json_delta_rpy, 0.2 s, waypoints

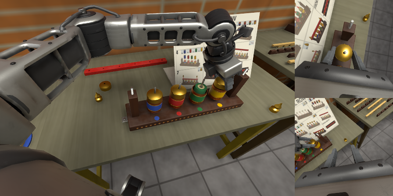R 414 -339 1017, 70 10 -71, 15 -99 0, 43. L 522 -86 875, 30 -41 -86, -81 -59 0, 50. Base. Head 22 49. Camera 112 30 1168, 61 25 -75, 38 -93 0

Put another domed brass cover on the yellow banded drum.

{"left": {"position": {"x": 0.2, "y": -0.1, "z": -4.6}, "grip": 0.41}, "head": {"pan": 0.1, "tilt": 0.0}}
